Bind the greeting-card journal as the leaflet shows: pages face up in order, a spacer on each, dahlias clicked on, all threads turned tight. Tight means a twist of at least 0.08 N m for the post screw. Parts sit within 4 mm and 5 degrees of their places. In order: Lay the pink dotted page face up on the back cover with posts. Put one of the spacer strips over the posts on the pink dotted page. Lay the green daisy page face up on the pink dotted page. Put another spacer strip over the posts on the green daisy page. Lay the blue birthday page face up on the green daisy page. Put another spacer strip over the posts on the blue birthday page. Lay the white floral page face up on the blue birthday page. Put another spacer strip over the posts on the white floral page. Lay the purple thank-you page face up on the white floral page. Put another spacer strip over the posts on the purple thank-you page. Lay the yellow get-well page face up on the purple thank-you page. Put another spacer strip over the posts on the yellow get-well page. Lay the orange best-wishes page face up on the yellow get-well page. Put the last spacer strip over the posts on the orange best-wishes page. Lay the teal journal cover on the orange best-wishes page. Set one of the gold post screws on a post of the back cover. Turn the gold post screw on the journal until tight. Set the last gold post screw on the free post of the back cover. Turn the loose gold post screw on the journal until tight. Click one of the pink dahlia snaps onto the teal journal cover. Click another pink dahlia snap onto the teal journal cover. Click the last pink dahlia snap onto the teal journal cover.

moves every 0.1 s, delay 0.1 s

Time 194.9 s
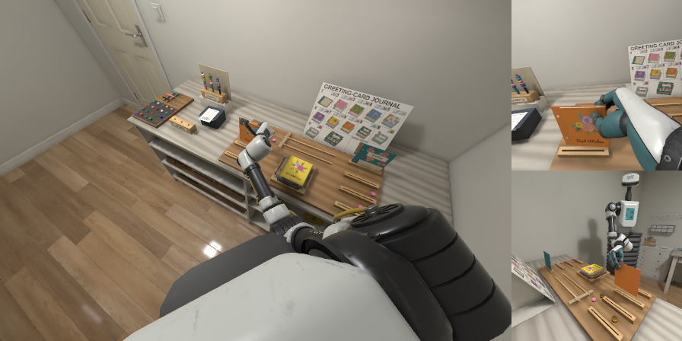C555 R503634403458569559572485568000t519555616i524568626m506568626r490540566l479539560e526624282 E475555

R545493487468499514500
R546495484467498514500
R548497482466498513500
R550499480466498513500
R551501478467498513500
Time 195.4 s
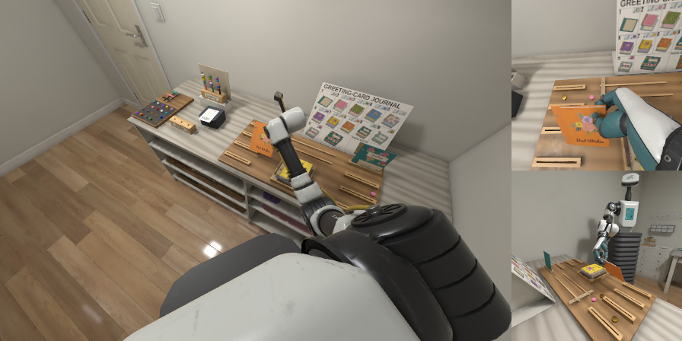C555 R523632395440577521569536562000t519556616i524568626m506568626r490540566l479539560e551618296 E475555

R552504475469499514500
R554507473470500515500
R555511470471502517500
R556516468472504519500
R550520470477506518500
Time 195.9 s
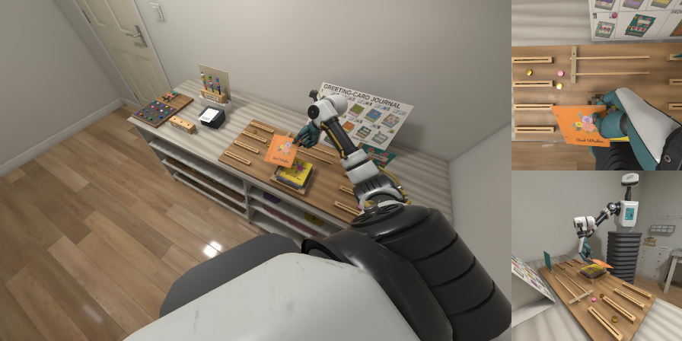C555 R546635382423562484554577535000t519556616i524568626m506568626r490540566l479539560e585599300 E475555

R539524476483507514500
R523527484490505509500
R510528492
R501521497
R499510499
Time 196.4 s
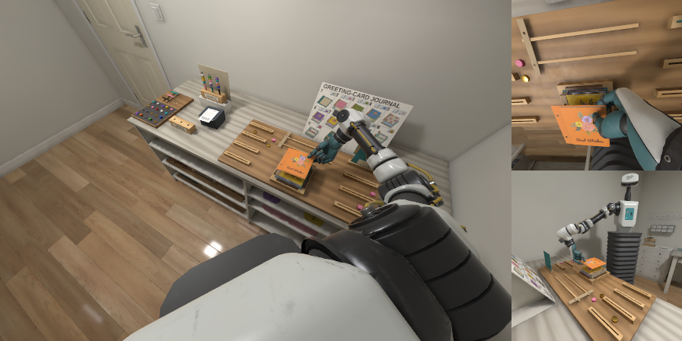C555 R561646372410538477537592510000t519556616i524568626m506568626r490540566l479539560e593592298 E475555

hold
hold
R500499499
R500501499499501501500
R500503499499502501500
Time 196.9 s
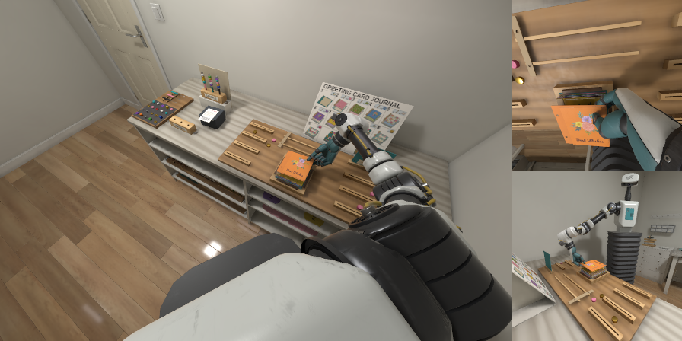C555 R562649372411539477537592510000t519556616i524568626m506568626r490540566l479539560e591594298 E475555

R500504499
R500504499
R499502499499500498500
R498500499497500496500
R496498500495500492500
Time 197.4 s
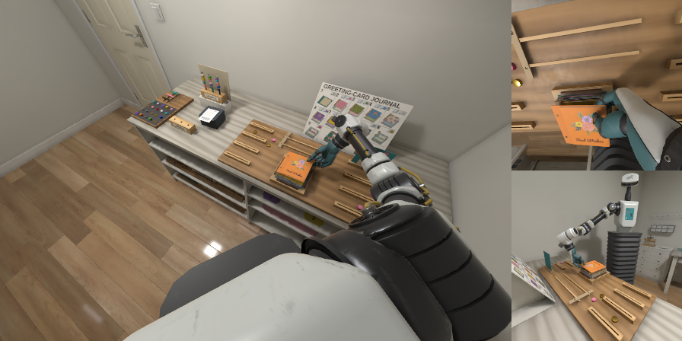C555 R562651372410538479537592508000t519556616i524568626m506568626r490540566l479539560e590595298 E475555

R495497501494500490500
hold
hold
R500499499500500499500
hold
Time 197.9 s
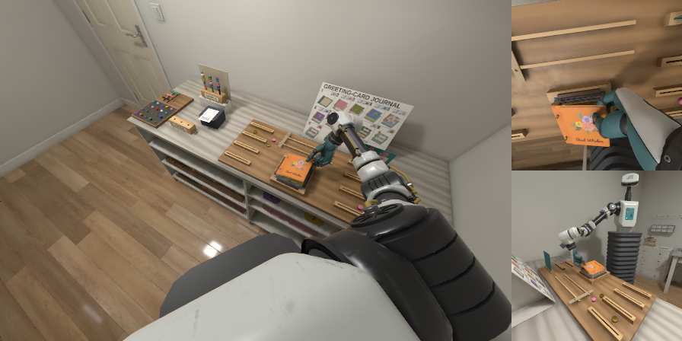C555 R561651372414546476547588502000t519556616i524568626m506568626r490540566l479539560e586597300 E475555

hold
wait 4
Rt500505497i500499500m500499500
Rt499489503i500499500m500499500
Ri500499500m500499500
Rt500488503i500499500
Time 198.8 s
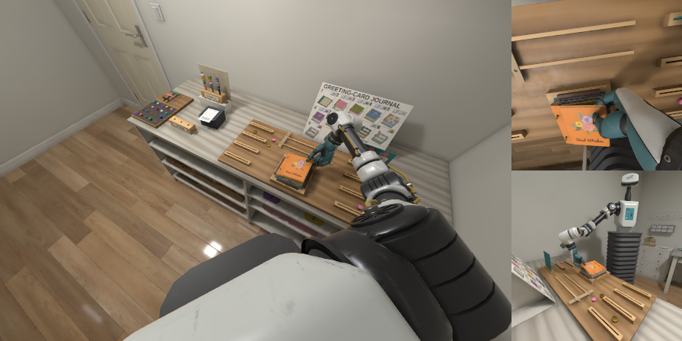C555 R561652372415546476547588502000t518554617i524569627m506568627r490540566l479539560e586597301 E475555

Rt499488503
Rt498489502
Rt498494502
hold
Rt499500500
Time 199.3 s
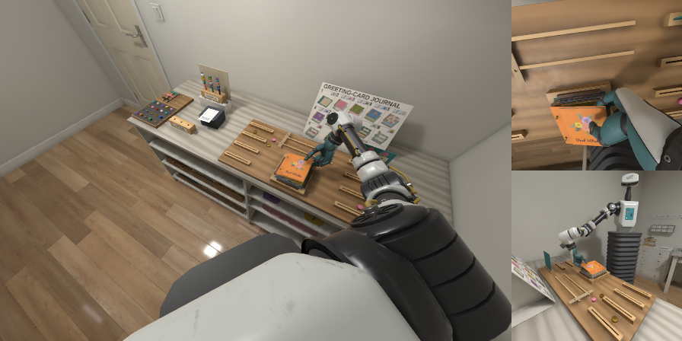C555 R561652372415546476547588502017t516536621i524568626m506567627r490540566l479539560e586597301 E475555

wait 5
R498499498
hold
hold
hold
R505498490
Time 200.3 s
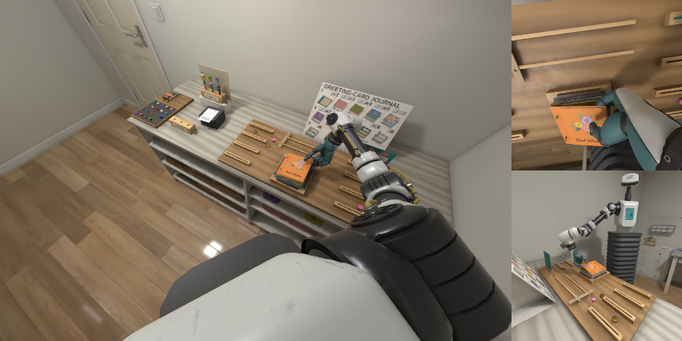C555 R561652372415546476547588502017t516536621i524568626m506567627r490540566l479539560e586597300 E475555

R510498481
R514499475
R514498474
R513494476
R512487479
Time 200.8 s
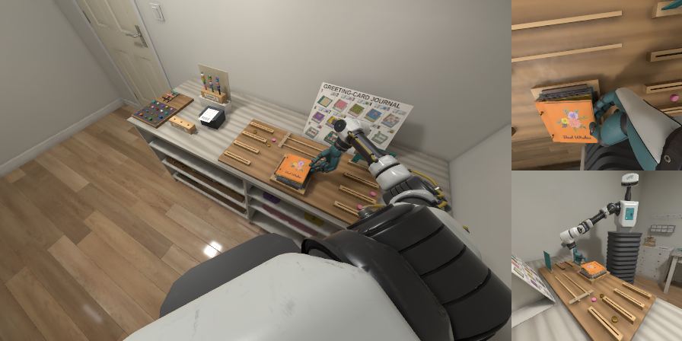C555 R566652363415546476547588502017t516536621i524568627m506567627r490540566l479539560e596592293 E475555

R508477485m500501500
R505471490t499497502
R502477494t499495502
Rt499495502
R499497499t499496501
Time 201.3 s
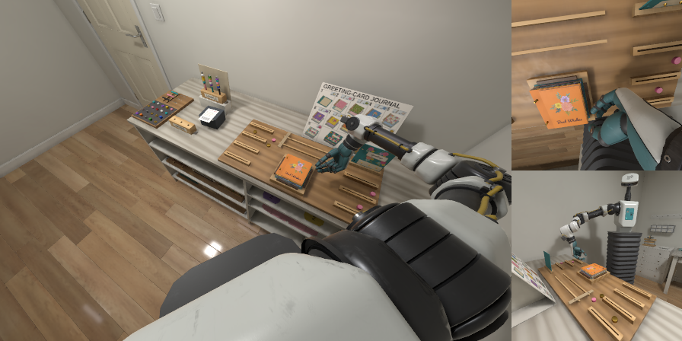C555 R569643358415546476547588502021t515533623i524568627m506568627r490540566l479539560e608573290 E475555

hold
hold
R499499504505494501500t501497501i500499499m500499499
R498499509512487502500
R497499515519479503500i500499499
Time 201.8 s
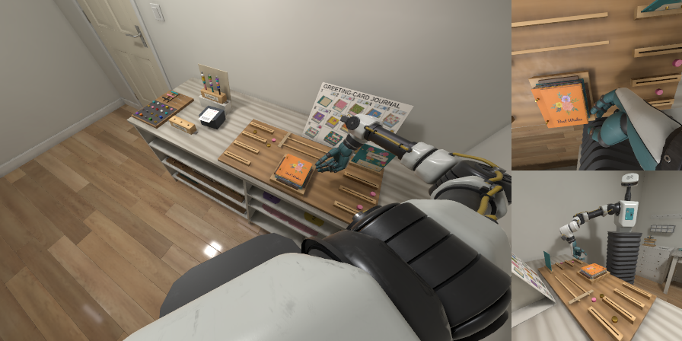C555 R569643359415546474546588508024t515528624i524567626m506567626r490540566l479539560e608573290 E475555

R496500519523474504500t500499500
R495500522526470504500
R494501523528467503500
R493500524529466502500
R493500523529466501500
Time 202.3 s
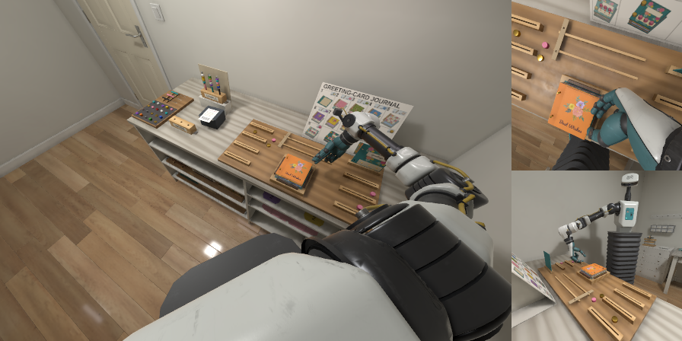C555 R568644368429556457525577559025t515527625i524567625m506567626r490540566l479539560e603582292 E475555

R493500523529466501500
R493500523529466500500
R492500521527468500500
R493500517523473499500
R496500510515483499500
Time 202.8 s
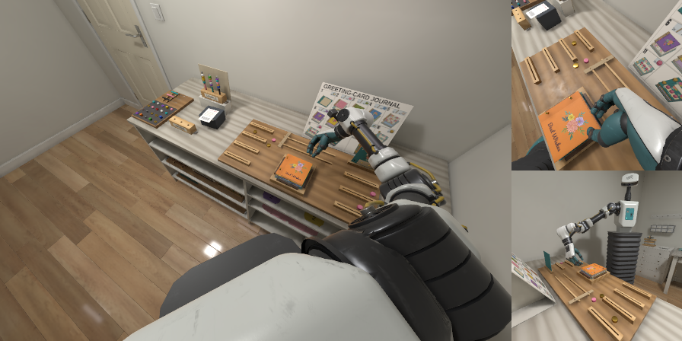C555 R566646379454577455482542589025t515527625i524567625m506567626r490540566l479539560e594591297 E475555

R498499504
hold
hold
hold
B506499500
B517498500
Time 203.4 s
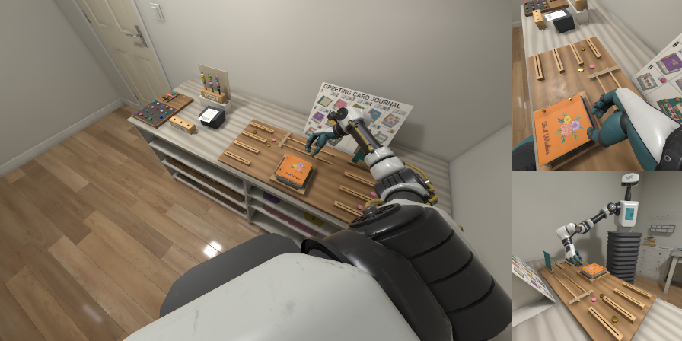C555 R566646381459581458473534590025t515527625i524567625m506567626r490540566l479539560e592592299 E475555

B529496500
R497501504499500500500 B537495499
B541494499
B540494500
B536494500
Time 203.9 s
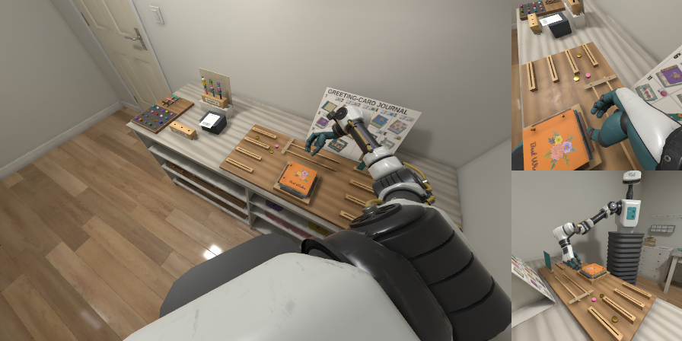C555 R566646381459581457473534590025t515527625i524567625m506567626r490540566l479539560e591592300 E475555

B528496500
B516498500
hold
hold
hold
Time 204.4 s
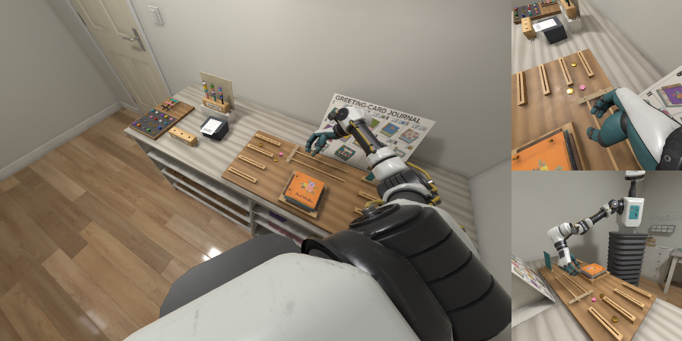C555 R566646380459581457473534590025t515527625i524567625m506567626r490540566l479539560e594591296 E475555

hold
hold
R498499502
hold
hold
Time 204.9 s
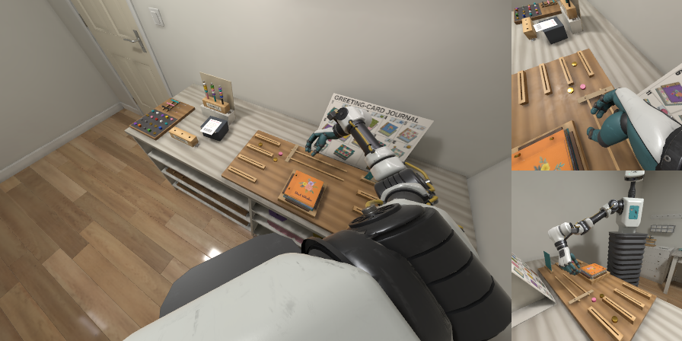C555 R566646381459581458473534590025t515527625i524567625m506567626r490540566l479539560e592592299 E475555

hold
R494500503506493499500
R488504510512485497500
R481508518519476495500
R477511522523471493500
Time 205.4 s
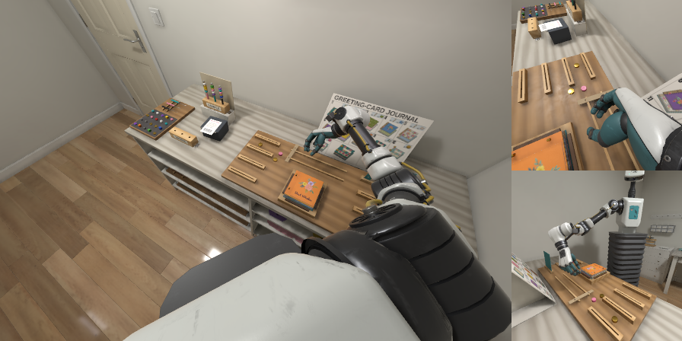C555 R564647383464584460466528590025t515527625i524567625m506567626r490540566l479539560e589594301 E475555

R473513525527466491500
R472514525528465490500
R473517524527465490500
R477520521524469490500
R484524514516479493500
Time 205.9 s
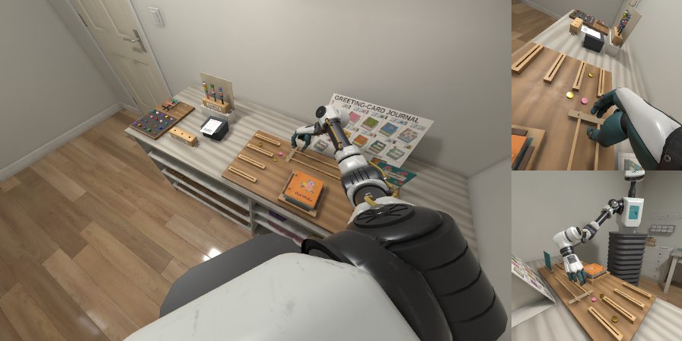C555 R554655396492599486425503566025t515527625i524567625m506567626r490540566l479539560e573600309 E475555

R492524506508490496500
R498516500503497499500
R500506498
hold
hold
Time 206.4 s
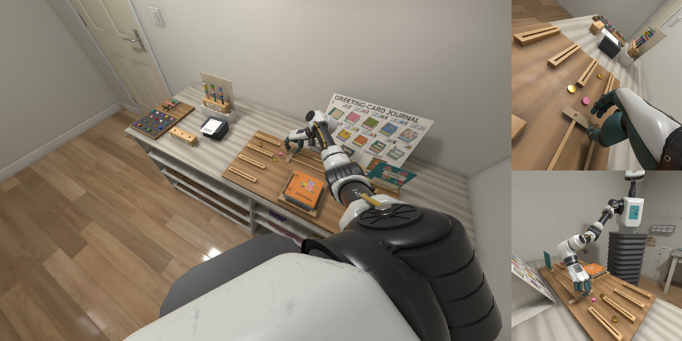C555 R551664400500600500414500551025t515527625i524567625m506567626r490540566l479539560e564601312 E475555

hold
hold
hold
R500497499
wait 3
R500504498500502499500
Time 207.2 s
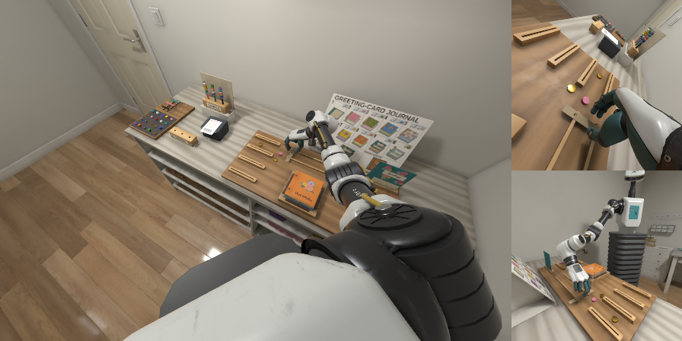C555 R551664400500600500414500551025t515527625i524567625m506567626r490540566l479539560e564601313 E475555

R500511498500505499500
R500515497
R500512498501503500500
R499506498
hold
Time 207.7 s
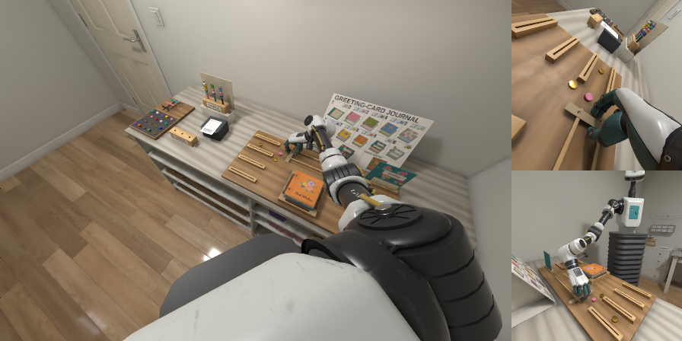C555 R551669400500600500417500555025t515527625i524567625m506567626r490540566l479539560e563602312 E475555

R500499498
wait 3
R499497499t500506500i500495500m500494500
hold
Ri500495500m500494500
Rt500505500i500495500m500494500
